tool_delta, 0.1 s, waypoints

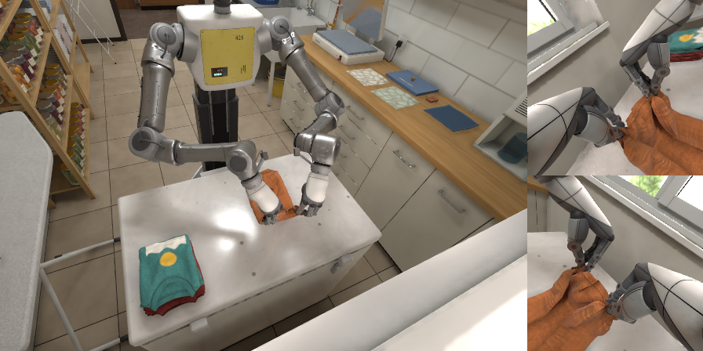R 82 709 454, 9 99 5, 67 -3 -74, 0, tips 18 45 134, 26 55 136, 3 52 134, -11 50 131. L 192 708 482, -10 99 -2, 13 3 99, 0, tips 18 -46 134, 27 -59 137, 3 -50 133, -11 -50 131. Base. Camera 829, 6 74 66, 100 -9 0

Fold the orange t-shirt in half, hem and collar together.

R522459473499500500501t506544474i491474486m503489494r500502500 L523543472501501500501t506457474i491530485m503509495r500499501 B500500500
